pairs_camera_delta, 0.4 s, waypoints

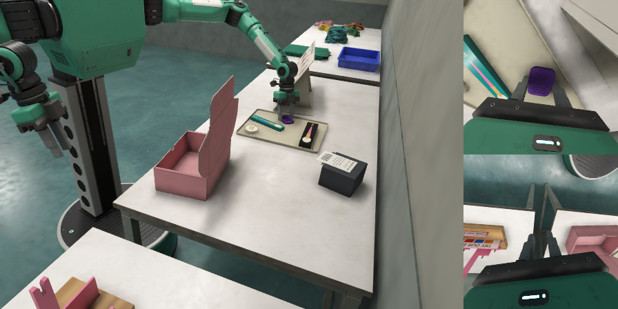R -402 -14 751, 21 84 49, 9 -52 85, 26. L 246 -169 1450, 3 93 36, 92 -16 36, 50. Base. Camera 1422, 5 -85 -52

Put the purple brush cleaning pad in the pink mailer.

R: position x=+0 y=+0 z=+0 | L: position x=-7 y=-46 z=-38 rotation rx=+0.1 ry=-1.1 rz=-0.6 grip=-1 | base forward=+0 left=+0 turn_left=+0.0
